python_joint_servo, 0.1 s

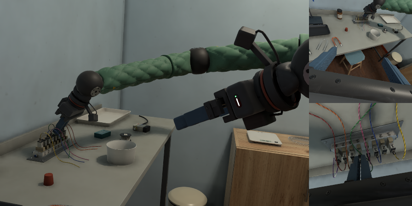R joints 81 17 -95 65 -126 62 -116, 1066 -26 74, 55 -6 -83, 9 100 -1, 5. L joints -5 48 22 137 -102 68 -6, 591 381 262, 67 -57 -48, -62 -78 8, 110. Torso joints 767. Camera 618 873 366, 12 -98 -18, -99 -14 7
right.servo_j([1.422, 0.297, -1.655, 1.141, -2.194, 1.086, -2.016])
right.gripper.move(0.005)
left.servo_j([-0.096, 0.832, 0.388, 2.386, -1.779, 1.180, -0.110])
left.gripper.move(0.110)
torso.move(0.767)

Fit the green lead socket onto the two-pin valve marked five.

right.servo_j([1.419, 0.295, -1.656, 1.138, -2.195, 1.083, -2.015])
right.gripper.move(0.000)
left.servo_j([-0.095, 0.832, 0.387, 2.386, -1.780, 1.180, -0.109])
